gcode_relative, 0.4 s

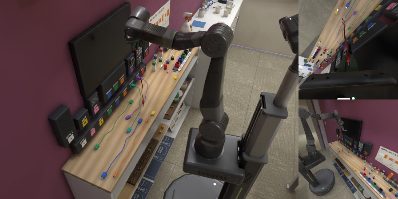R 518 -234 460, 24 -35 -90, 82 58 0, 11. Base. Camera 163 834 1113, 19 -72 -67, -97 -25 0

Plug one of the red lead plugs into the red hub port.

G91 G1 X-0.6 Y1.1 Z-0.6 A0.0 B0.0 C0.0 S0.0
